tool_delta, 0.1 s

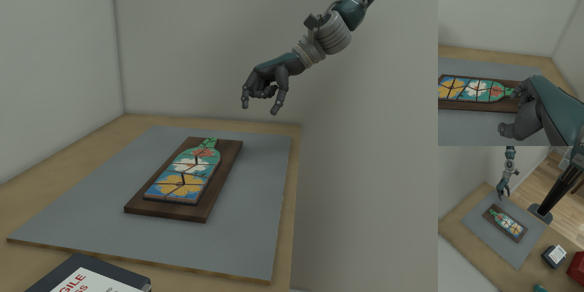R 93 212 798, -29 87 -40, -87 -6 50, 35, tips 15 12 125, 15 82 125, 6 43 74, -10 40 66, -21 39 60. Base. Camera 354, 0 36 93, 100 0 0

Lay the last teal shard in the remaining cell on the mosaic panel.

R498498498499501502501t500500500i500500500m500500500r500500499l500500500 B500500500
